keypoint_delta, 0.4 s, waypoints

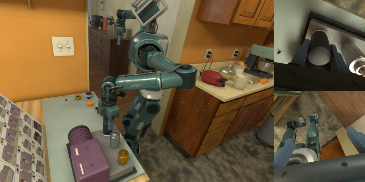R -114 258 1309, 0 100 0, -2 0 100, 110. L -73 489 549, 0 100 0, 62 0 -78, 42. Base. Camera 604, 6 47 88, 99 -13 0

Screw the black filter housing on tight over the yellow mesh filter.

R500500500 L500501501492500505509500494 B500500500
